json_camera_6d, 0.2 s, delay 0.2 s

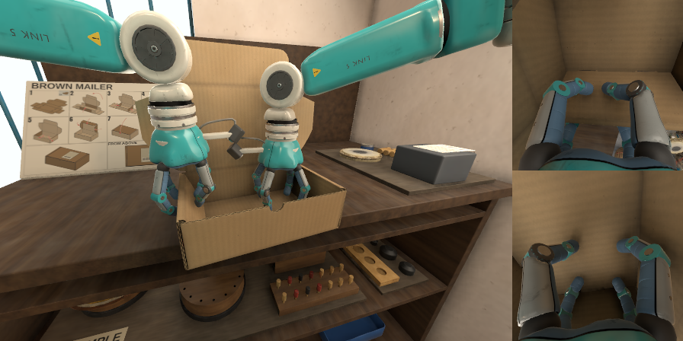R 47 58 386, 0 93 36, 57 -30 77, 66, tips 0 -40 123, 40 0 123, 0 40 123, -37 0 123. L -114 49 317, 0 89 45, 90 19 -39, 38, tips 0 17 121, 17 0 120, 0 -34 122, -32 0 122. Base. Head -5 21. Camera 204, 0 -94 -35
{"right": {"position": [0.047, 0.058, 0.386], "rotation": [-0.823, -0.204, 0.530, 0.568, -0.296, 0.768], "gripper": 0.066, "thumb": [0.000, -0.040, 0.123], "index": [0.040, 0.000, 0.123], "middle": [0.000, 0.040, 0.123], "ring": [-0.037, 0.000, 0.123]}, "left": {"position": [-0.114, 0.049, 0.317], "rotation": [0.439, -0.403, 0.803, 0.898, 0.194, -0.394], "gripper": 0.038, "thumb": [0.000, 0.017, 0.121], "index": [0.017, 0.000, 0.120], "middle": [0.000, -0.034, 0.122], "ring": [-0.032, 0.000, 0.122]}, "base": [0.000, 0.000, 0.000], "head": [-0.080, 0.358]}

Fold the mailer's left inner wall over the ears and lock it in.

{"right": {"position": [0.050, 0.072, 0.391], "rotation": [-0.822, -0.199, 0.533, 0.569, -0.292, 0.769], "gripper": 0.070, "thumb": [0.000, -0.040, 0.123], "index": [0.049, 0.000, 0.125], "middle": [0.000, 0.043, 0.123], "ring": [-0.045, 0.000, 0.125]}, "left": {"position": [-0.119, 0.061, 0.321], "rotation": [0.448, -0.468, 0.762, 0.890, 0.317, -0.329], "gripper": 0.018, "thumb": [0.000, 0.010, 0.120], "index": [0.009, 0.000, 0.118], "middle": [0.000, -0.027, 0.121], "ring": [-0.025, 0.000, 0.121]}, "base": [0.000, 0.000, 0.000], "head": [-0.080, 0.358]}
